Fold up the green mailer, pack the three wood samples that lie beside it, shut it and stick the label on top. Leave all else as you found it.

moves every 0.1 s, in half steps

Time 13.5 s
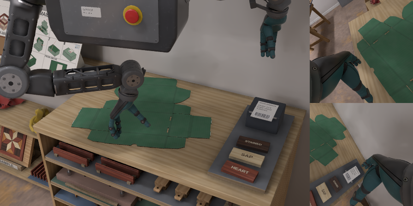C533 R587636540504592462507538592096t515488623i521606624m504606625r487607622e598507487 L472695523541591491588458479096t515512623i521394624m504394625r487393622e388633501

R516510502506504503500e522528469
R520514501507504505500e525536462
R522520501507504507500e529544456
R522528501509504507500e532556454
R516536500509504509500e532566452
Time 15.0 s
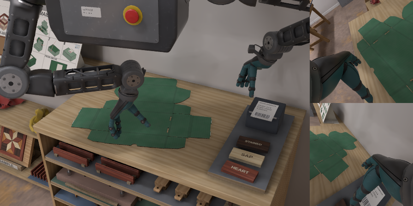C533 R572675548478595478485519597096t515488623i521606624m504606625r487607622e614569467 L472695523541591491588458479096t515512623i521394624m504394625r487393622e388633501

R422546524505480509500e492572531
R429536525507480507500e490562534
R436532520507482505500e490552530
R446524517504484503500e491540527
R455516514504488503500
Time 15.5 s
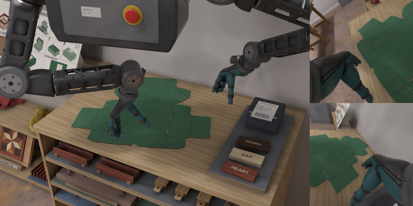C533 R555684554477595478468514594096t515488623i521606624m504606625r487607622e612585476 L472695523541591491588458479096t515512623i521394624m504394625r487393622e388633501

R469512510502492502500
R484506504
R494500503500498500500
R500500500
hold
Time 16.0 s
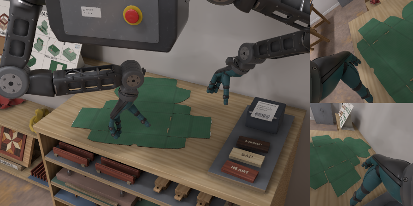C533 R552685555477595478465513593096t515488623i521606624m504606625r487607622e611588478 L472695523541591491588458479096t515512623i521394624m504394625r487393622e388633501

hold
hold
R494502501502498502500
R482508504502494502500
R463516511502488502500e493522521
R443522515504484501500e487532538
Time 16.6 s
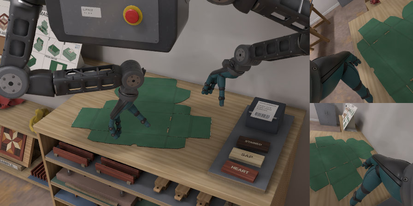C533 R546688556477595478459511591096t515488623i521606624m504606625r487607622e610591480 L472695523541591491588458479096t515512623i521394624m504394625r487393622e388633501

R428526519506478503500e480540547
R412530519508470503500e473548556
R400530523510464501500e466550567
R392528522512460500500e459548576
R388526520516458498500e454542583
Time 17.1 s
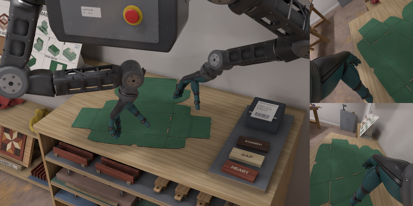C533 R520696562482596481433503574096t515488623i521606624m504606625r487607622e602604497 L472695523541591491588458479096t515512623i521394624m504394625r487393622e388633501

R387524518518456496500e448534585
R391518516517454494500e444526586
R401514513517454494500e444518582
R415514511519456492500e447510575
R431512509517462492500e450504567
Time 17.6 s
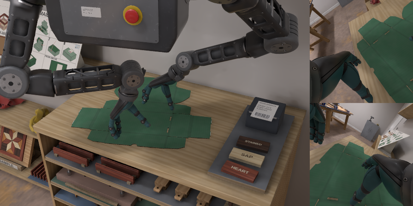C533 R494701567495600492408498540096t515488623i521606624m504606625r487607622e587610520 L472695523541591491588458479096t515512623i521394624m504394625r487393622e388633501

R444508507515468492500e459498554
R458504505513474494500e467498541
R472502504509482495500e477498527
R488502502504492498500
hold
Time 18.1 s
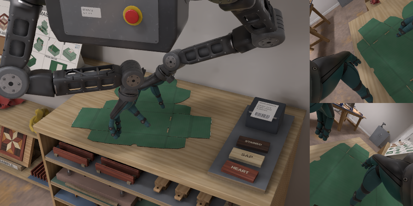C533 R486702568500600500403500524096t515488623i521606624m504606625r487607622e579610530 L472695523541591491588458479096t515512623i521394624m504394625r487393622e388633501

R500500500
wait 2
R502500500t500502501i500499500m500499500r500498500 L502502500t500498500i500501500m500501500r500502500
R504500499500498500500t500508502i500496501m500497500r500496500 L504502499t500491503i500505502m500503501r500505500e506498487
R504502499t500505501i500497501m500498500 L504502499t500494502m500505500e509496479
R504502498t500514503i500491502m500493500r500496500 L504504499t500486503i500509502m500507500r500505500e509496479
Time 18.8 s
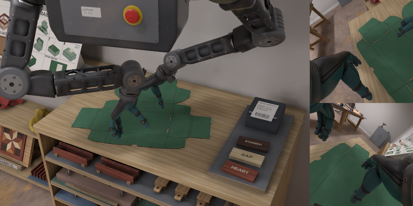C533 R487702568500600500403500523094t515494625i521603625m504604625r488603622e579609530 L473695523541591490588458479093t515506625i521398625m504397626r488398622e389633498

Rt500501500i500497501m500499500 L502504500500498500500t500499500i500503500m500503500e508498481
R502502500t500506501i500496501m500499501r500497500 L502504500t500497500i500501500r500504500e508498481
Rt500498500i500501500m500499500r500498500 L502504500t500486501i500507501m500503500r500503500e508496481
R502502500t500508501i500495501m500495500r500496500 L500504500t500500499i500503500r500504500e508496483
R502504500t500498499i500499499r500497500 L500504502t500503499m500504500r500503500e505498489
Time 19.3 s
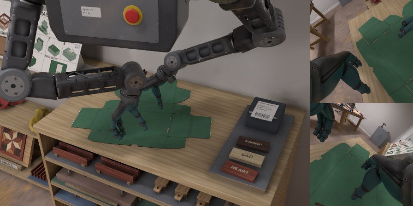C533 R487703568500600500403500523083t515500626i521597627m504599626r488598622e580609529 L473697523541591491589458480073t515493626i521407627m504403626r488403622e391632493

Rt500497498m500495500r500496500 L500506500t500506498i500498499m500504500r500505500
R500504500t500496498i500501498 L500506500t500500499i500501499m500504500
R500504500t500501499i500498499m500495500r500496500 L500508500500498500500t500498499i500502499m500505499r500505500
R500506500t500502500i500498500m500500499 L500508500t500496500i500503500m500505500r500503500
R498506502t500510501i500494501m500497500r500496500 L498508500t500495500i500505500m500505500r500504500
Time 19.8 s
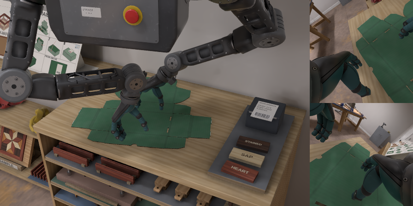C533 R487704568500600500403500523078t515500624i521594625m504593625r488593622e579610529 L473698523541591491589458481073t515497624i521408625m504410625r488410622e392632493

R498506500t500504500i500496500m500497500 L498508500i500505500m500504500
R498506500t500509500i500494500r500496500 L498508502t500496500i500504500m500505500r500505500
R498508500t500500499i500498500m500496500 L498510502t500499500i500501500m500501500
R496510501t500506500i500496500r500497500 L496510501500498500500t500490500i500505500m500503500r500505500
R496512501t500515499i500491500m500494500 L496510501t500496500m500504500
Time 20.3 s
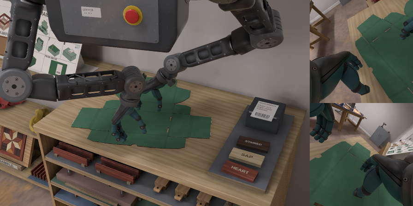C533 R487706568500600500403500523065t515508624i521587626m504588625r488588622e578611530 L473701523541591491589458481061t515490625i521414625m504415625r488416622e392632493

R498514500t500502500i500499500m500499500r500498500 L496514501t500496500i500505500m500505500r500503500
R498518500t500495500i500501500m500499500 L496520501t500495500i500503500m500502500
R498524500i500503500 L498526500t500487499i500507500m500503500
R498530500 L498534500t500498500i500502500m500502500
R500532502 L500536500t500505500i500499500m500501500
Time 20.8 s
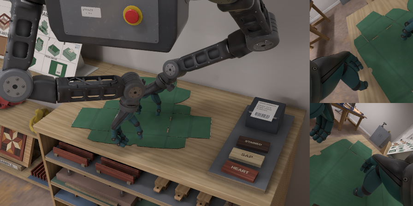C533 R486712569500600500403500523061t515509625i521585626m504586625r488586622e575613530 L472707523541591491589458481042t515479624i521422625m504420625r488419622e392632493

R500520500 L500524498m500499500
L500508500
hold
R500500500
hold
R500506500
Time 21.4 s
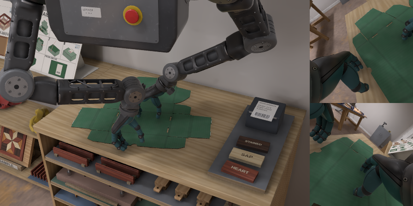C533 R486714568500600500403500523062t515509625i521585626m504586625r488586622e573614530 L472710523541591491589458482052t515486624i521420625m504420625r488419622e393632494

R500512500
R500514500
R500512500
hold
R500504500
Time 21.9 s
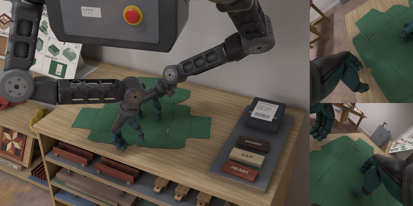C533 R486717569500600500403500523061t515508624i521584626m504585625r488586622e572615530 L472710523541591491589458482052t515486624i521420625m504420625r488419622e393632494

Ri500501500
hold
R500506500t500499500i500502500
R500508500 L500504500e497502506
R502512500 L498510500
R502516500t499500500 L498512500
R502520498i500503500m499501501 L498512498
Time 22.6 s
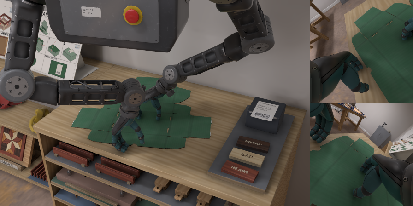C533 R486717569499600500403500523062t516507624i521583625m504584625r488586622e572615530 L472712523541591491589458482052t515486624i521420625m504420625r488419622e393633494

R504522498i499504500m499502501 L498510500
R504524498t498502500i499505500 L498510500
Rt498503500i499506500 L500500498
Ri499507500m499504501 L502498498
Rt498504500i499508500m499505501 Li501498500
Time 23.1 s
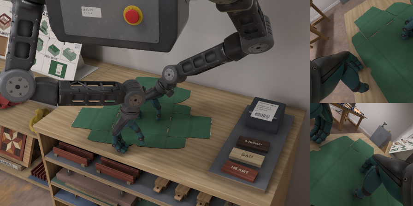C533 R485717569499600500403499523062t516506624i521583625m504584625r488586622e571615530 L472713523541591492589458482051t515486624i521420625m504420625r488419622e393633494

Rt498505500i499508500
Ri499509500 Li500498500
Rt498505501m499505502
Rt497505501i499509500m499505502 L498500502
Rt497506501m499506502 L499504504
Rt497506500 L497508506
Rt499507500i500497500m500502501 L500500500i501497501
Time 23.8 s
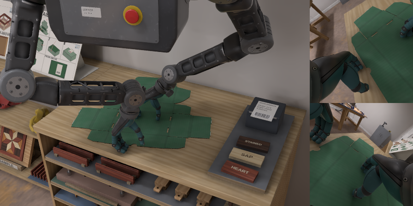C533 R485717569500600500403500523067t516505625i520592625m504583625r488586622e571615530 L472713524541591491589458482051t515487624i520422625m504420625r488419622e393633495

Rt499513499i501492500m500499500
Rt500520499i500488500m499497500 Li501496501
hold
Rt499521499i500488501
Rt499521499
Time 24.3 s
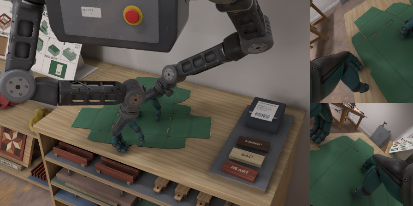C533 R485717569500600500403500523063t517507624i521589625m504581624r488586622e571615531 L472713524541591492589458482051t515487624i521420626m504420625r488419622e393633494

Rt499516499i500491500m500500501
Rt499510500i500493500m500502501 L499508508i501496500
Rt499507500i500494500m500503500 L500512518
Rt498505500i500496500 L502512518i501495500
Rt498504500m500504501 L501510510i501493500
